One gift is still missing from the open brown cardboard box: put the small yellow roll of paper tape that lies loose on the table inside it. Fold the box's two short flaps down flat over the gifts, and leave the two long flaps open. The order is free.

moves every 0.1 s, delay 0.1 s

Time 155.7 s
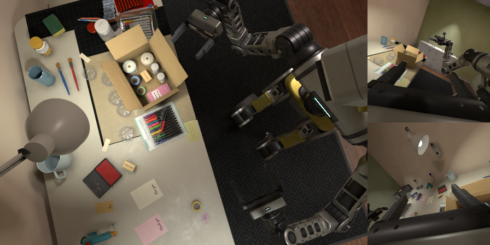C582 R499690338435507424430534563110e564751373 L552703237456507590588481544110e639734196

hold
R498502497
R495505493501499500500
R491511485503499499500
R487518474505498499500
R487524464507497499500
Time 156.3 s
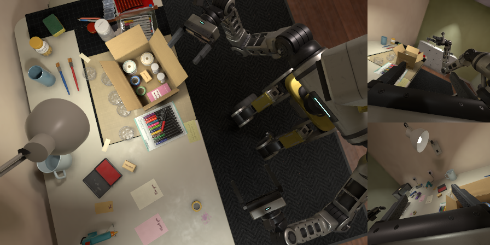C582 R496693333436510424430533563110e564752372 L552703237456507590588481544110e639734196

R490528458508497498493
R493529456508497498500
R496528454508497498500
R500528453508496498500
R504527453508496498500e496504486
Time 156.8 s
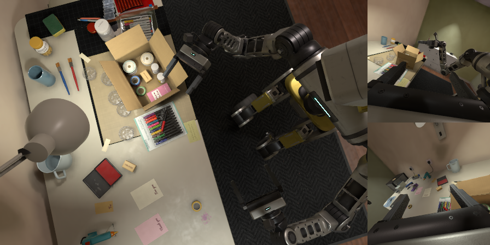C582 R492708310441523422427526563103e564753368 L552703237456507590588481544110e639734196

R507527453509497498500e496504483
R509527453509497498492e496503482
R511526453508496498500e496503481
R511526454508496498500
R510526454509496498500
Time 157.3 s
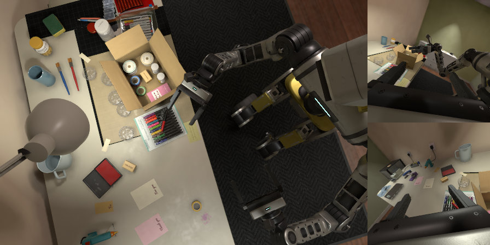C582 R496722285448537423424519561095e562755359 L552703237456507590588481544110e639734196

R510526454509496498500
R510526454508497498500
R511526454508497498493
R511526454508496498500
R510526454508496498500e498498467
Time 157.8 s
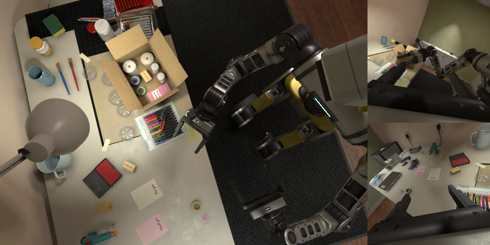C582 R501738257455552428420512559088e558755342 L552703237456507590588481544110e639734196

R510526455508496498500e499497466
R511525454508496498500e492493471
R511525454508496498500e480486480
R510526455508497498488e474481481
R509526456508497498500e478480476
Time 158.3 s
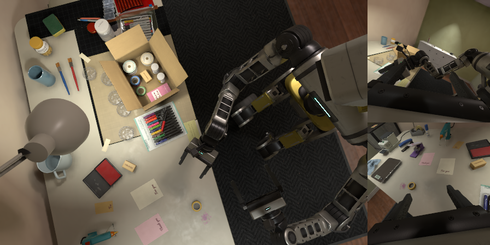C582 R506750235461563433417507555077e554752330 L552703237456507590588481544110e639734196

R510526455508497498500e486481469
R511525454508496498500e491479464
R511525455508496498500e490474463
R510524457507497498500e490470463
R510522461506497498500e495469463
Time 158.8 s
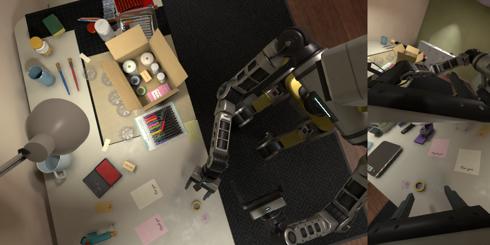C582 R512766208468575442413501550076e545737309 L552703237456507590588481544110e639734196

R509516469505498498500e499472469
R506510480503499498500e499479478
R503505490e499488489
hold
hold
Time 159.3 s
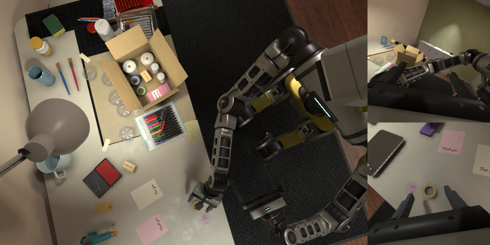C582 R515771198470579446412500548076e545727299 L552703237456507590588481544110e639734196

hold
R500501500
R499505497
R498511494500499500493e502494493
R497520491e504490487
R496526490500500500500e508487481
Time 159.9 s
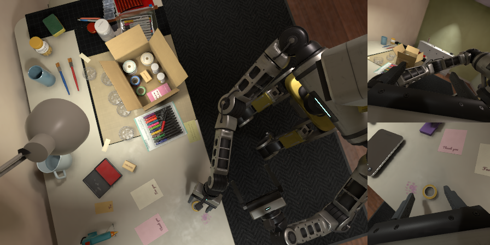C582 R514773197471579446412500547069e545727297 L552703237456507590588481544110e639734196

R496524492e511489482
R497515495e510492486
R499507498e506496493
Re502499498
hold
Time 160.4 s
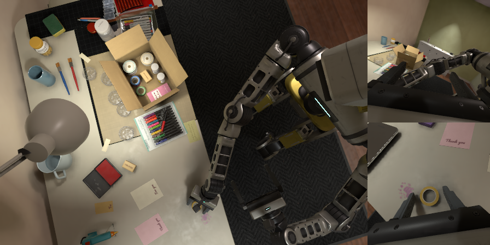C582 R512783193471579446412500547069e550722290 L552703237456507590588481544110e639734196

R500500500500500500472
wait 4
R500500500500500500494
hold
hold
R499494503
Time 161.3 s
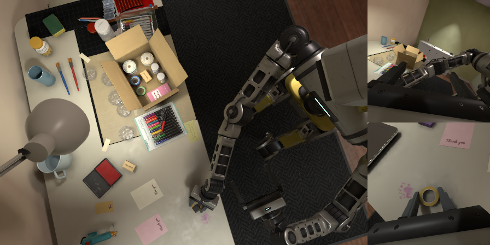C582 R512783193471579446412500547045e550722290 L552703237456507590588481544110e639734196

R497487506500501500500e483500513
R493478516500503500500e472500523
R490471525501504500500
R486471536500504500500
R483474544500504500500
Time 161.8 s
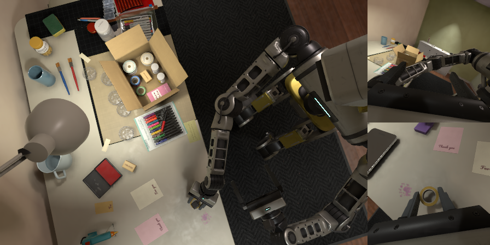C582 R510774200469579447414500551045e539722300 L552703237456507590588481544110e639733196

R481477548500505499500
R480478548500505499500
R480478548501505500500
R481478548501505500500
R481478548500505500500
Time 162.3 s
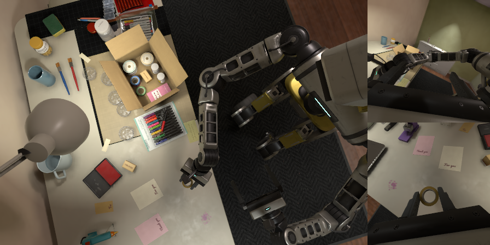C582 R500760227464579450419500558045e524721329 L552703237456507590588481544110e639734196

R480479548500504500500
R480478548500504500500
R480477548500505499500
R480478548500505500500
R480478548501505500500
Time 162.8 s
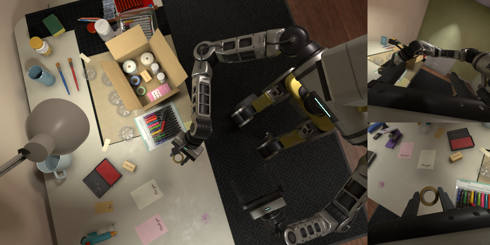C582 R491750250460579453424500565045e521717347 L552703237456507590588481544110e639734196

R481479548501505500500
R481479548500505500500
R481483549500504500500
R480485550500504500500
R480488550500505500500
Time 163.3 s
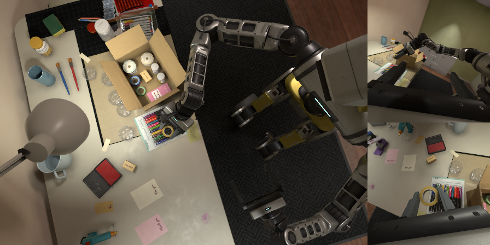C582 R481739277456579457430500571045e522709369 L552703237456507590588481544110e639734196

R480490550500505500500
R480494551500505500500
R479496552500505499500
R479498552500505500500
R480500552500505500500
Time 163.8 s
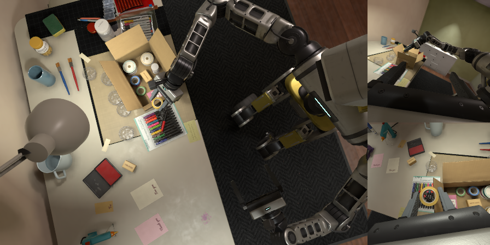C582 R471734304453579461436500577045e531699389 L552703237456507590588481544110e639734196

R480500552501505500500
R479500552501504500500
R480505551500505500500
R481511549500505500500
R485522539500505500500
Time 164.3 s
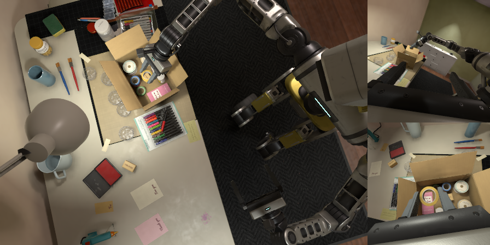C582 R459735335449579466444500583045e542687401 L552703237456507590588481544110e639734196

R489531528500505500500
R494528516
R497519508500502500500
R499509502
R500503500
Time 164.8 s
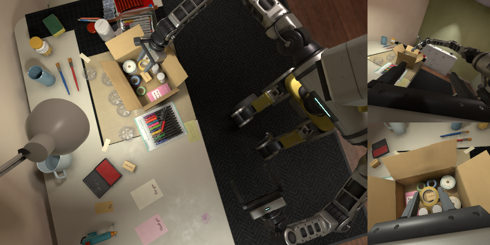C582 R455747346447579468449500586045e543687402 L552703237456507590588481544110e639734196

hold
hold
R500504499
R499510499
R497520498
R495528498
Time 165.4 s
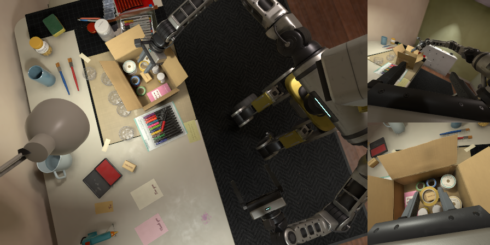C582 R454750346447579469449500586045e541689401 L552703237456507590588481544110e639734196

R494537497
R493542497
R495539497
R497533499
R498522500
